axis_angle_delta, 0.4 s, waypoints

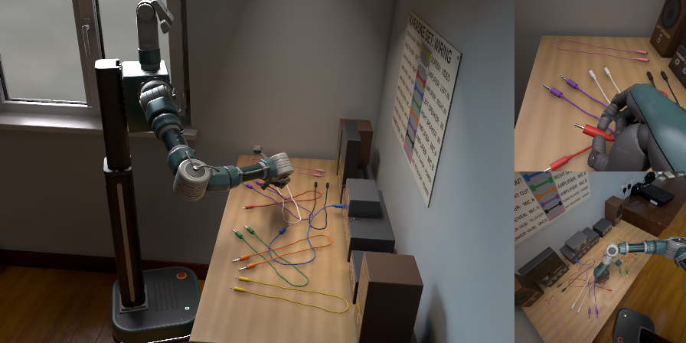R 428 -226 878, -35 35 -87, 70 71 0, 0, tips 18 36 106, 19 56 108, 6 45 62, -10 43 56, -22 42 50. Base. Camera -11 -1751 1767, 23 86 -46, 97 -24 2

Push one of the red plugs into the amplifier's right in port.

position: 2.6 -2.7 0.8; rotation: 0.01 -0.01 -1.00 26.2; thumb: 0.2 1.0 -0.5; index: 0.2 -1.2 -0.7; middle: 0.0 0.0 0.1; ring: 0.0 0.0 0.0; little: 0.1 -0.1 0.1
base: 0.0 0.0 0.0
